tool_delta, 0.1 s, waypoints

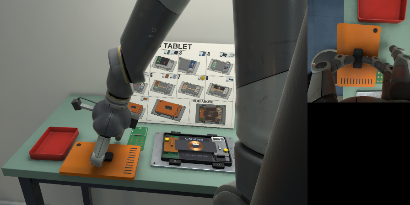R -137 440 543, -30 95 8, 9 -6 99, 19, tips 0 -24 159, 30 95 176, 0 18 162, -30 95 176. Base. Camera 476, 1 46 89, 100 -2 0

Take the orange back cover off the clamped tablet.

R496500508500501500486t500510495i500500500m500484490r500500500 B500500501
